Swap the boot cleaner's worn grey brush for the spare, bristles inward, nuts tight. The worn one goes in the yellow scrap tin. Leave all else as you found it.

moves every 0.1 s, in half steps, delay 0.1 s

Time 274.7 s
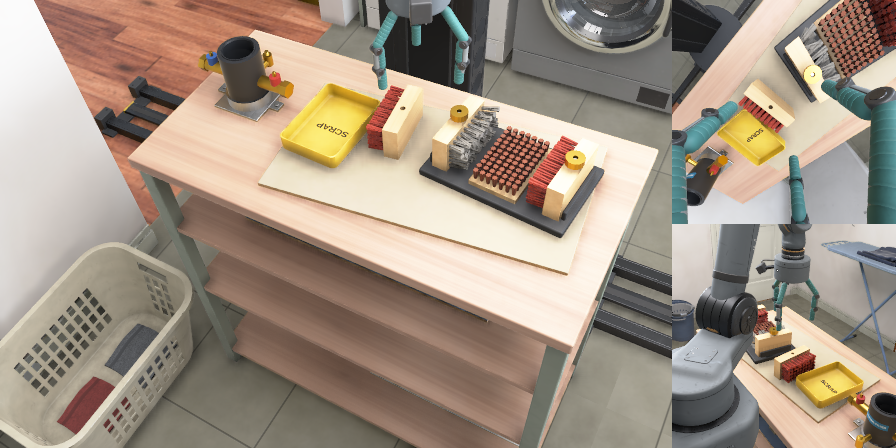C551 R516699482500600499587500450128e521594532

hold
B500503500
B500512500
B500525500
B501537500
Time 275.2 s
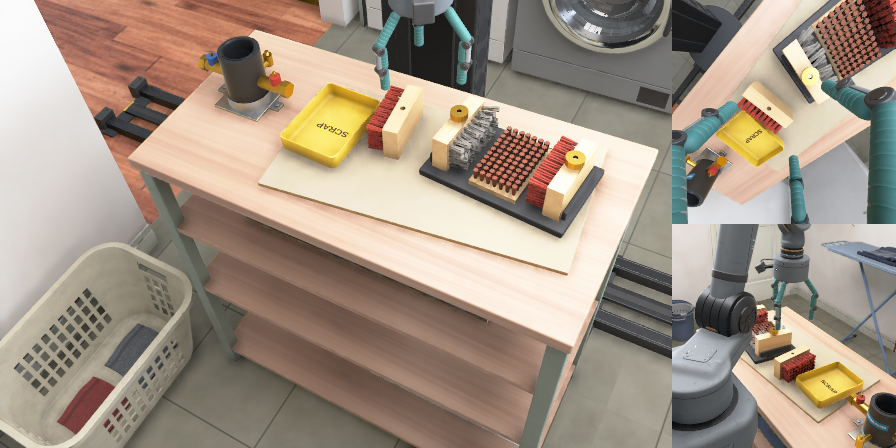C551 R519698480500600499586499450128e523594531

B501547500
B500555500
B500560500
B501563500
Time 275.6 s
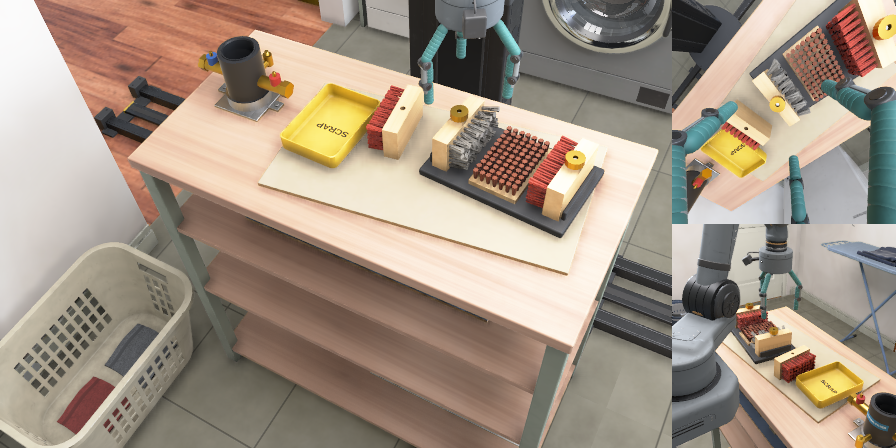C551 R538699469500600499587500450128e539594521

B501564500
B500562500
B500556500
B501549500
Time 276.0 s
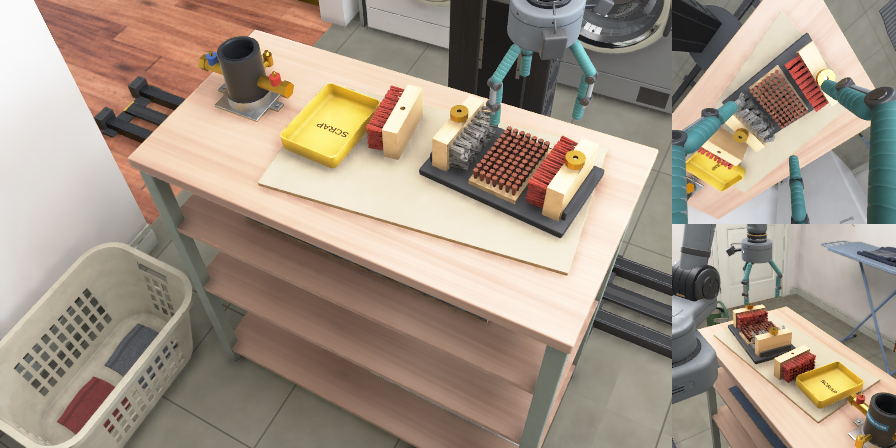C551 R562699455500600499587500450128e563594507

B501540500
B500530500
B500519500
hold
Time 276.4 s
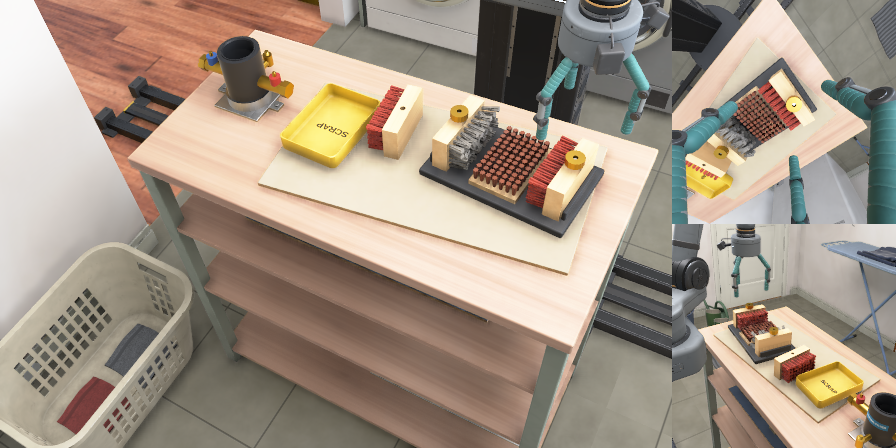C551 R576699446500600500587500450128e579594498

hold
R493500503500502500460 B500500500
R486500508500514500460
R475502517500530500460
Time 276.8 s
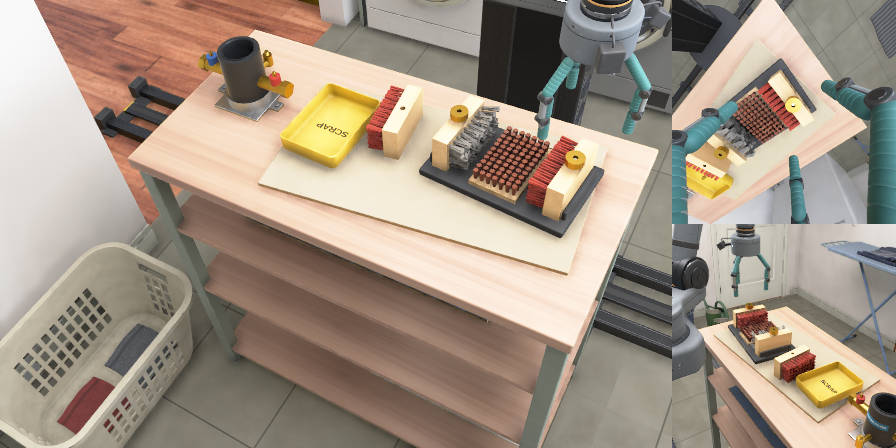C551 R575699447500600499586500448126e581594497

R449502533500554500460
R425502545500574500460
R415504551500584500460
R416506553502588499460
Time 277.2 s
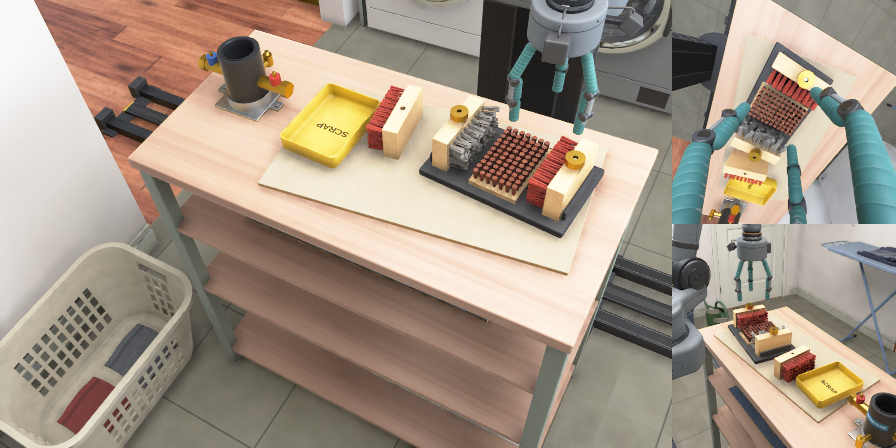C551 R563699454500600499554499416094e578592501

R416504553502590499463
R415504551502588499500
R421504549503580501500
R432504540503568501500
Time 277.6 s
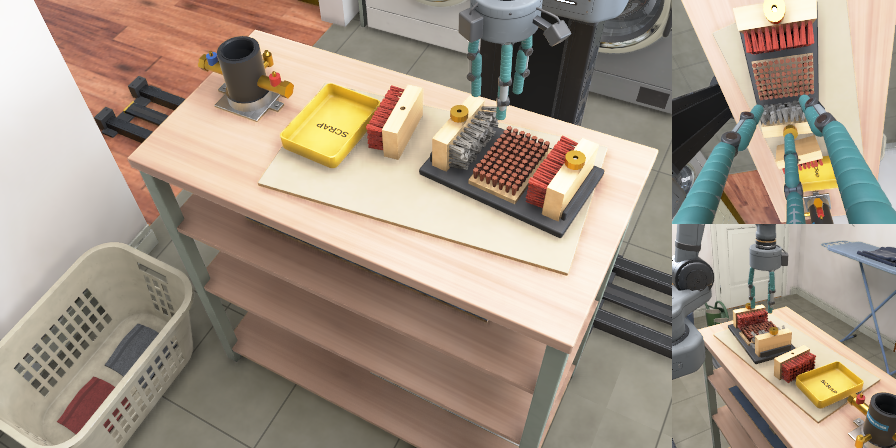C551 R545700466501600499490499401057e571592506

R452502529501550502500
R469502520501532502500
R486500508501516502500
R496500502
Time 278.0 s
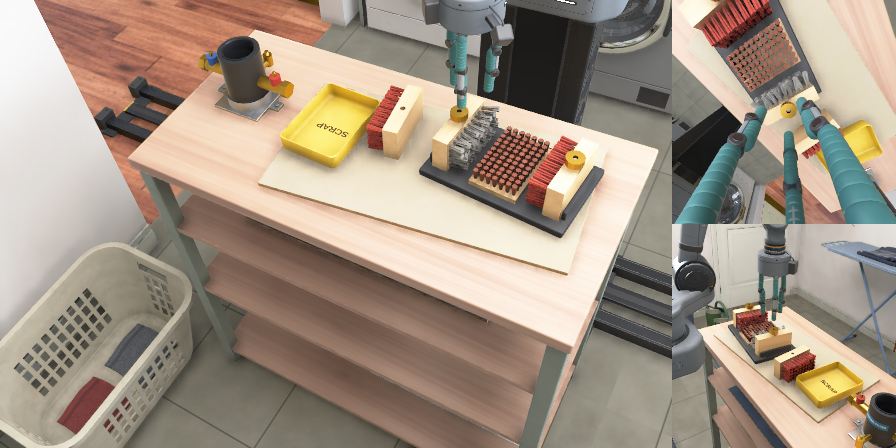C551 R535701472501600499457500410052e567591508

hold
hold
R498504501500516500497
R496510502500536500497
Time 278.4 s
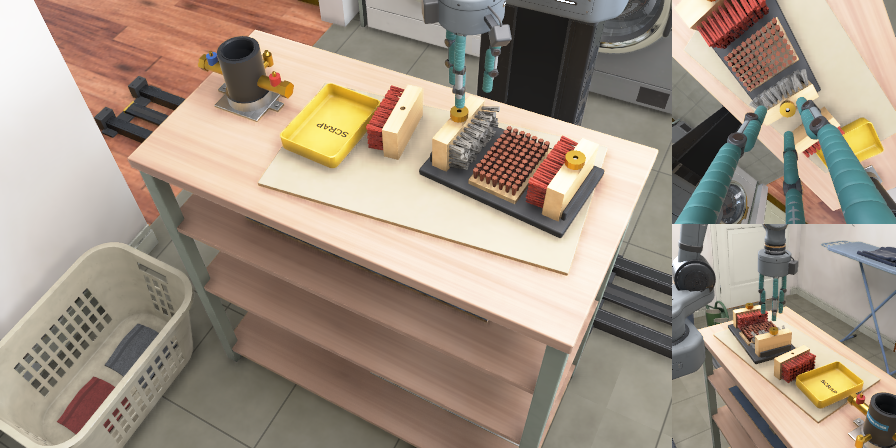C551 R535701472500600499455500411052e567591508

R495518504503558501497
R495524504503580501500
R493526503501592502500
R493528505499594503500
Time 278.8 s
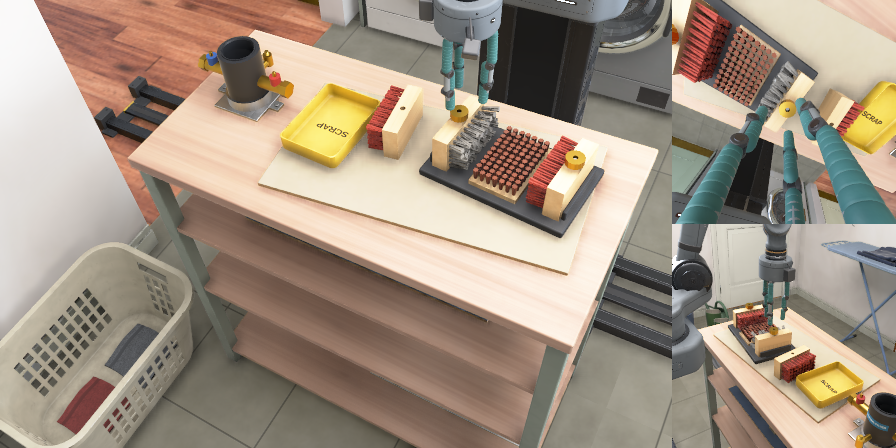C551 R534705473500600500418500443049e566592505

R493526505501588502500
R493522505500578500500
R494516502498558501500
R497510503501538502500
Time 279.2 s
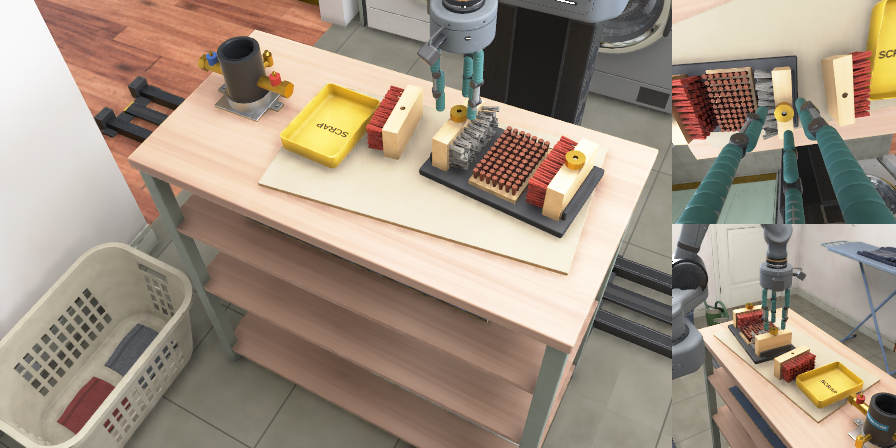C551 R532710474500600500400500502049e564594502

R499504503501518502500
hold
hold
hold
R501506497500500500493
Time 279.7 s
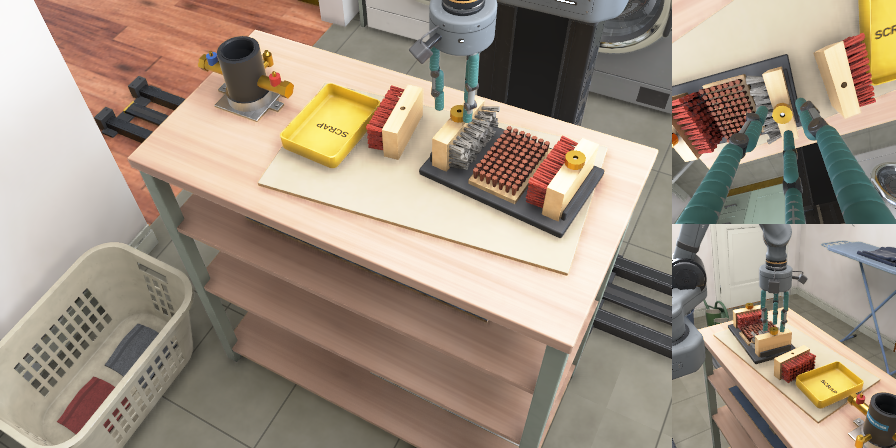C551 R532711474499600500401499514049e563595502

R501514497
R502518499
R500518500500500500479
R500510500
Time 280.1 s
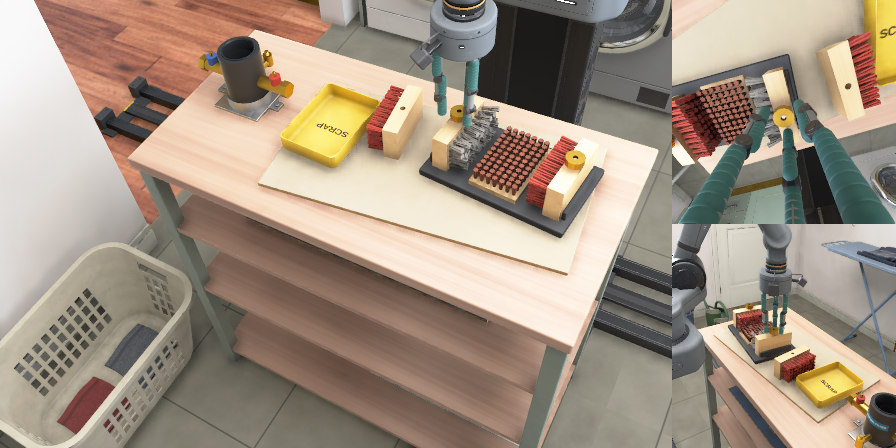C551 R532714474499600500401499514041e562595500

hold
hold
hold
hold
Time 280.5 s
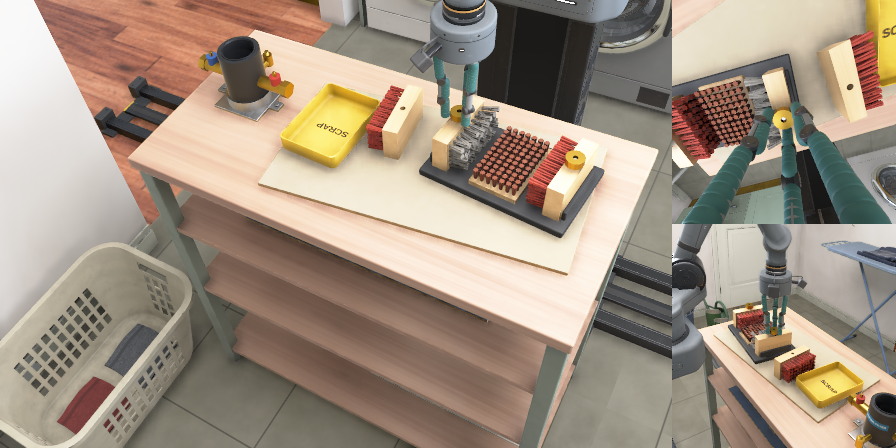C551 R533715474499600500401499514031e561596499

hold
hold
R500500500500494500500
R500500500500464500500
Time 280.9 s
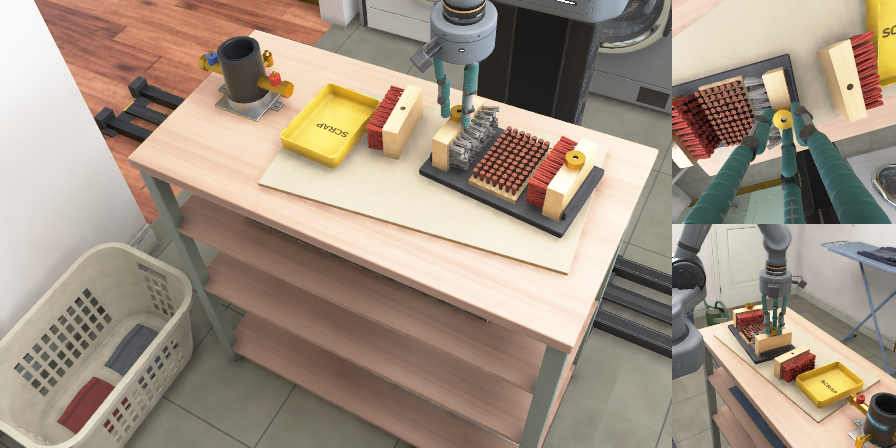C551 R533715474499600500401499514031e561596499

R500500500500432500500
R500500500500408500500
R500500500500396500500
R500500500500390500500
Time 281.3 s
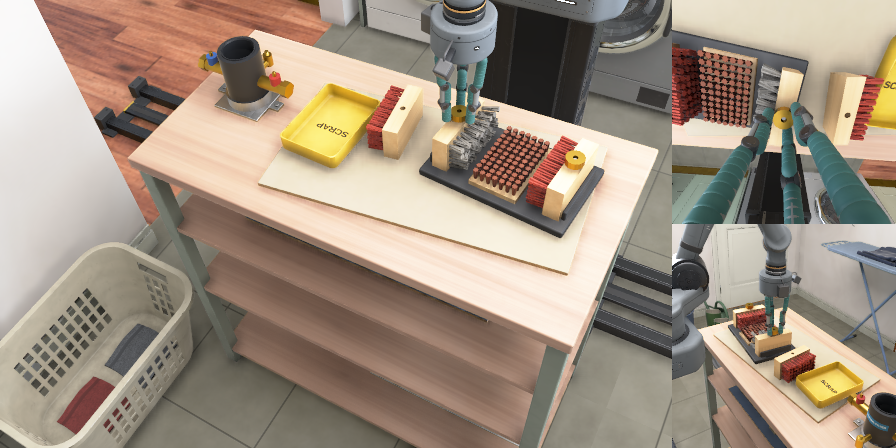C551 R533715474499600500408499460031e561595500

R500500500500390500500
R498500501500390500500
R498500501500390500500
R498500501500390500500
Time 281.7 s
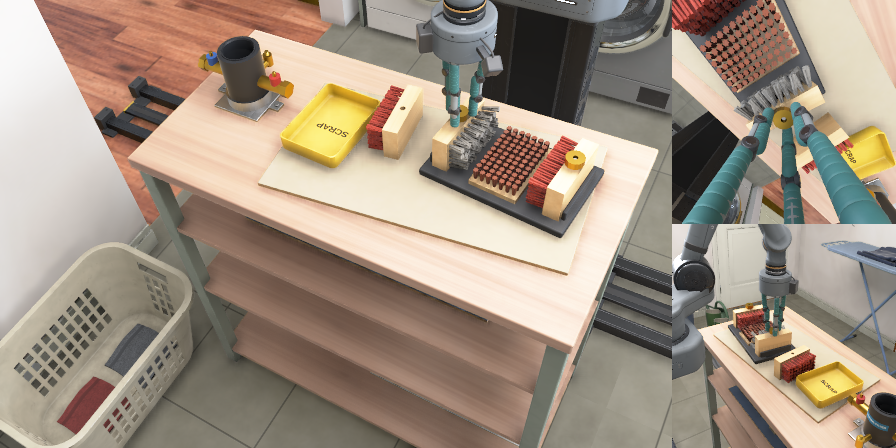C551 R533715474499600500468499405031e559595500

R498500501500388500500
R498500501500390500500
R498498501500390500500
R498498501503390501500
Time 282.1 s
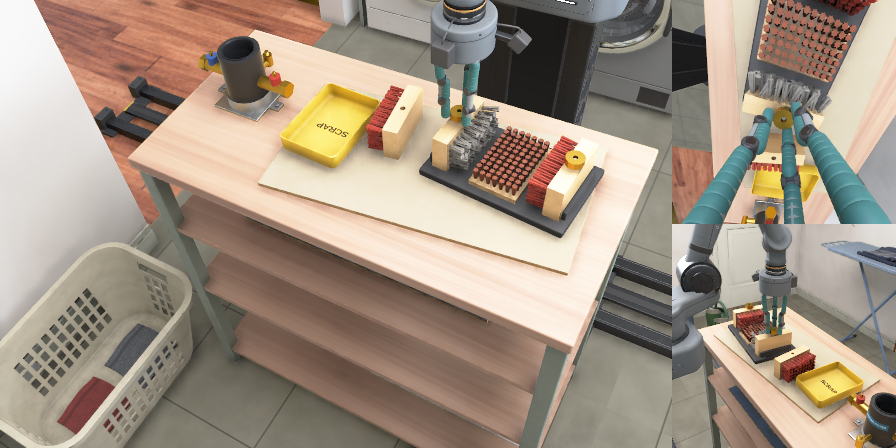C551 R533715474499600499549500413031e556594501

R498500501501390502500
R498500501500388500500
R496500502502388499500
R496500502502390499500
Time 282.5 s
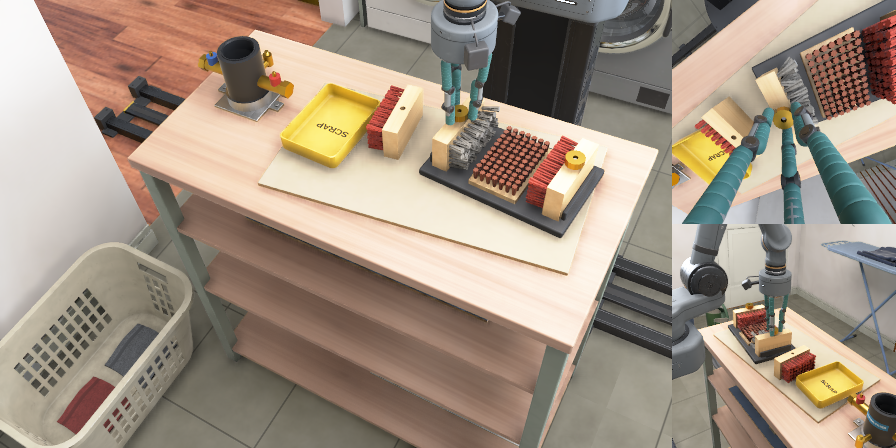C551 R533715474499600499598501479031e554593502

R496500502500390500500
R496500502501390502500
R496500502501390502500
R496500502503390501500
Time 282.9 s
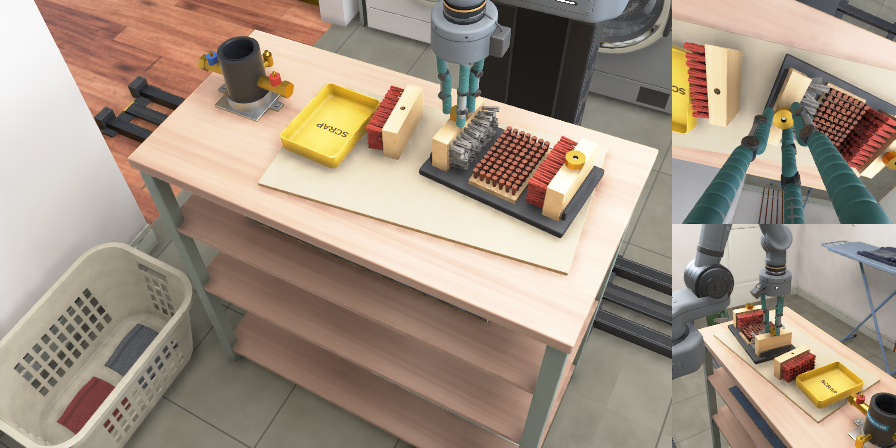C551 R533715474499600499581501558031e551593504

R496498500503390501500
R496498500501390502500e494500502
R496500502501392502500
R496500502501400502500
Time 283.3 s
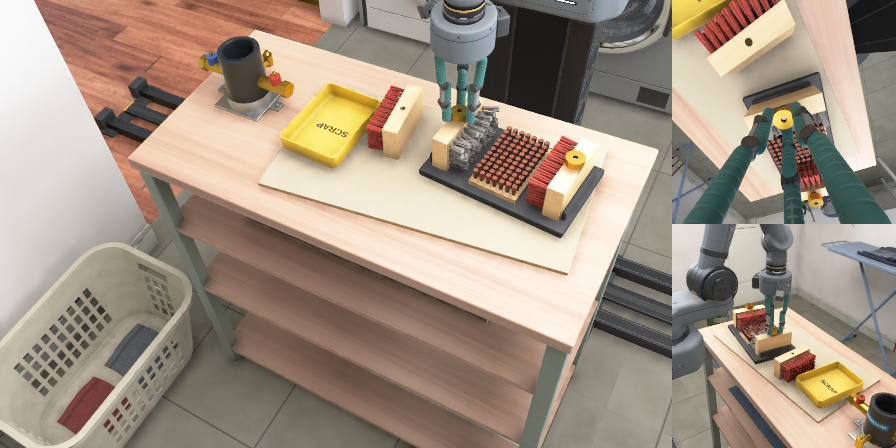C551 R533715474500600500512500599031e548593505

R496500502501416502500
R496500502501450502500
hold
hold
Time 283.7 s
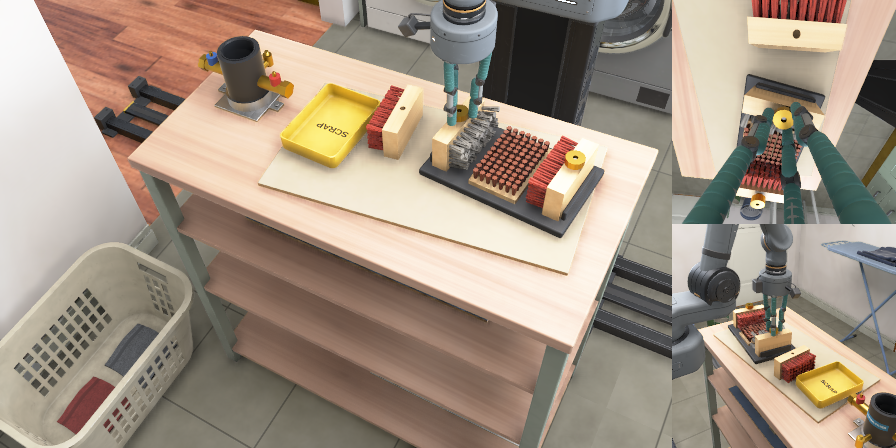C551 R533715474500600500462500593031e546593506

hold
R498500501500500500500
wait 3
R498500501500502500510
R498500501500502500509
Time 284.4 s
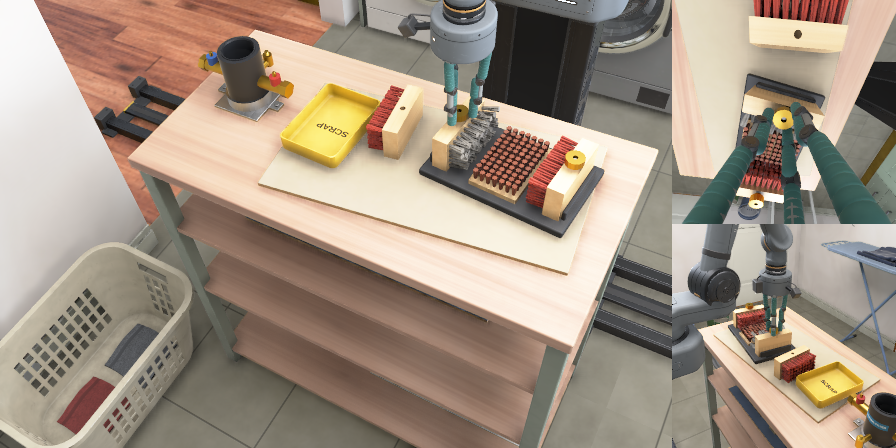C551 R533715474500600500462500592031e546593506

hold
R500500500
R502500499500514500500
R500500500501546502500
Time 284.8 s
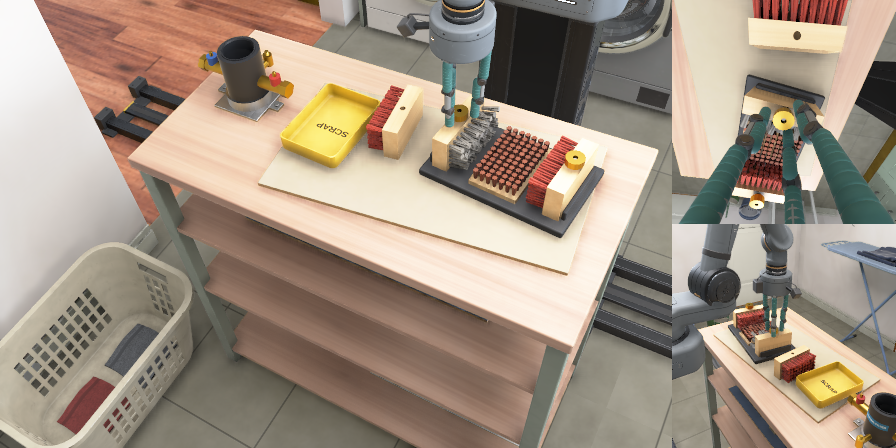C551 R533715474500600500462500593040e546593506

R497500499501576502500
R499500498500596500500
R500500500498606501500
R500500500498610501500
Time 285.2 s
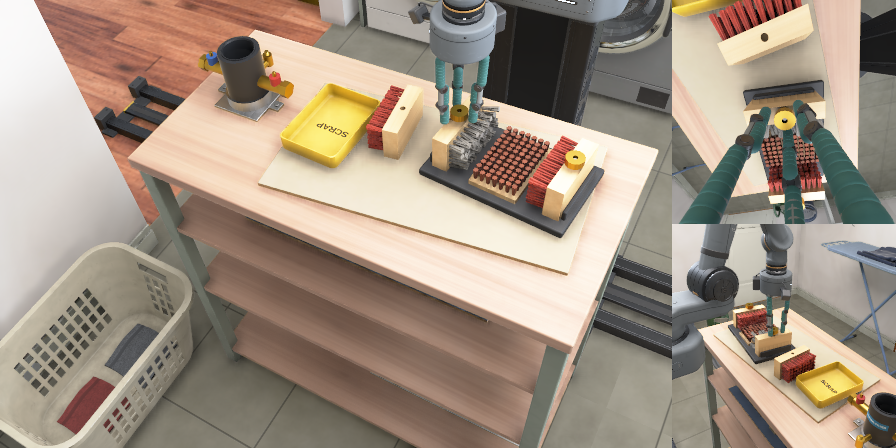C551 R532715474499600500513500599040e547593505

R502500499500610500500
R502500499500610500500
R500500500500610500500
R500500500500610500500
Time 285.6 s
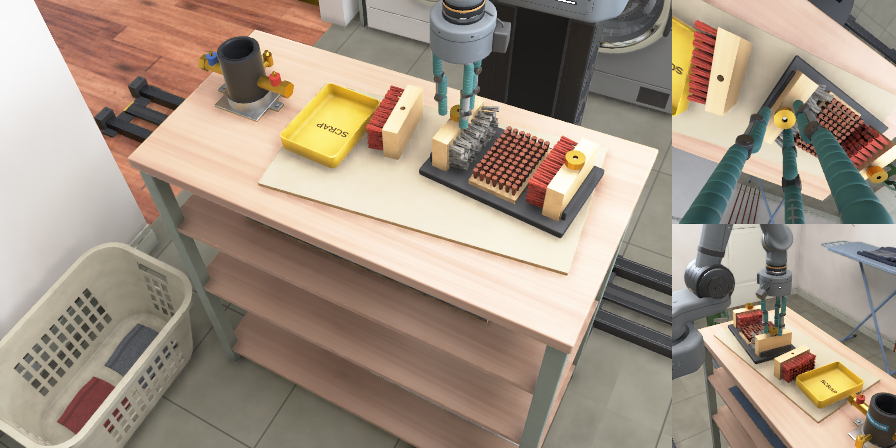C551 R533715474499600500582501557040e550593504

R500500500501610502500
R500500500501610502500
R502500499500612500500
R502500499500610500500
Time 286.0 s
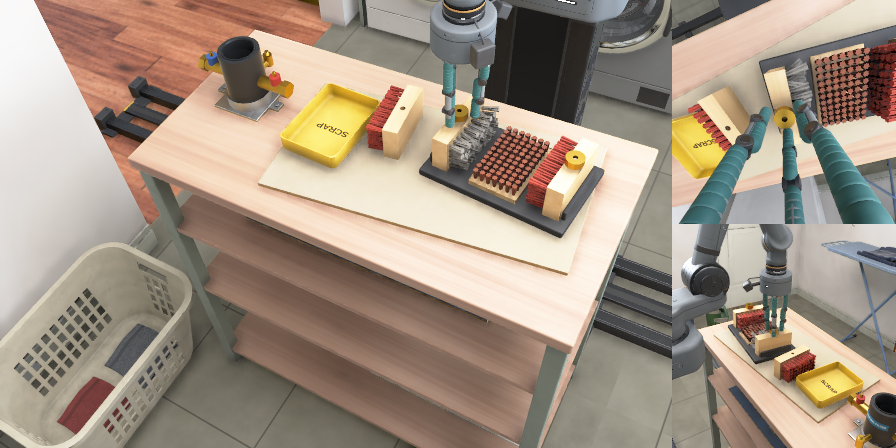C551 R532715474499600500597501477040e553593502

R500500500500610500500
R500500500499610503500
R500498500499610503500
R500498500500610500500
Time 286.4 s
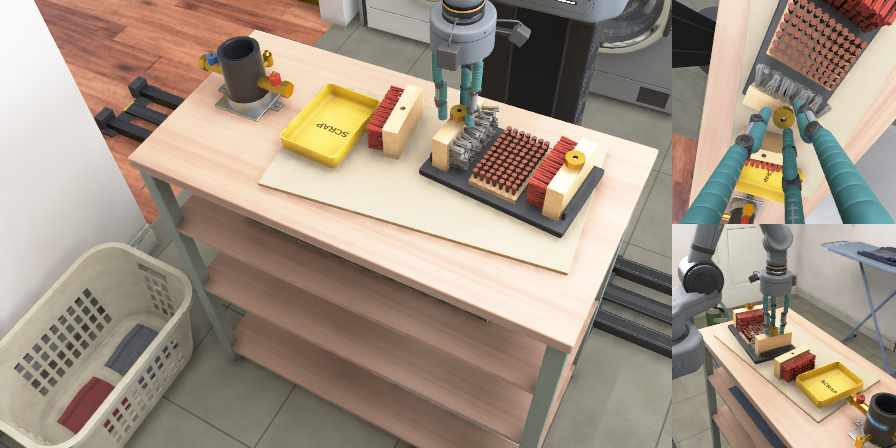C551 R532715474499600500548500412040e556594501

R500500500500610500500
R500502500500610500500
R502500499500610500500
R502500499501610502500
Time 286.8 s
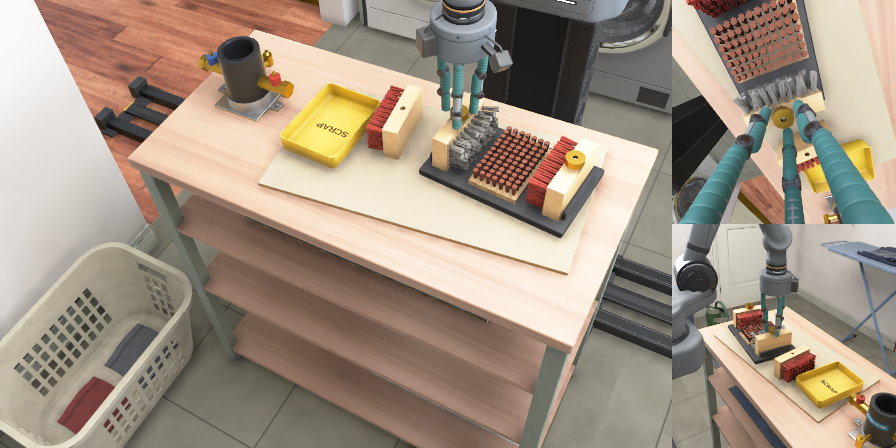C551 R532715474500600500467500406040e558594500

R500500500501610502500
R500500500500610500500
R500500500500606500500
R500500500501596502500
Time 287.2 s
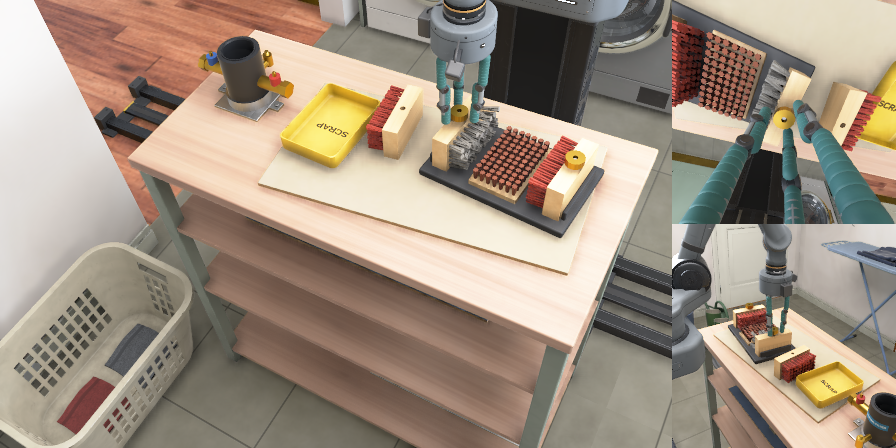C551 R533715474500600500408500461040e560595500

R500500500501574502486
R500500500500538500500
R500500500500510500500
hold
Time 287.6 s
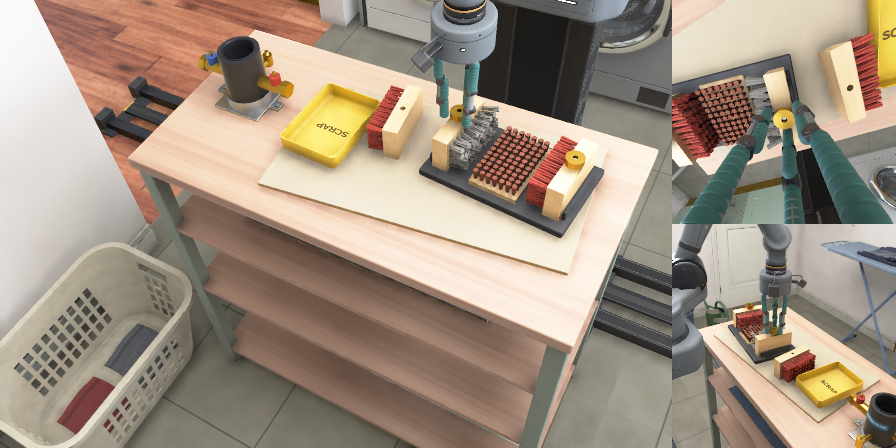C551 R533715474499600500401499514032e561596499

hold
hold
R500500500500486500500
R500500500500454500500
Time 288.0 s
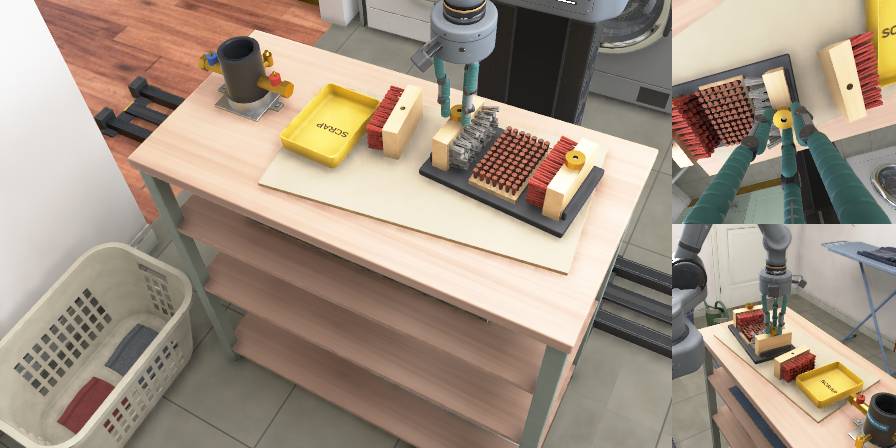C551 R533715474499600500401499514031e561596499

R500500500500424500500
R500500500500404500500
R500500500500394500500
R500500500500390500500
